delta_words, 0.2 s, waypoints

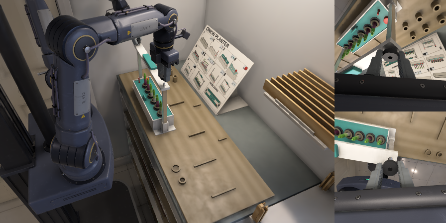R -11 538 760, 0 100 2, 60 2 -80, 28. L -143 562 1087, 38 91 -16, 40 -1 92, 29. Base. Camera 854, 0 69 73, 100 0 0

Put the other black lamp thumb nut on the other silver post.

R down 14 tipaway 0 close 28 L down 1 tipaway 0 close 29 B500500500
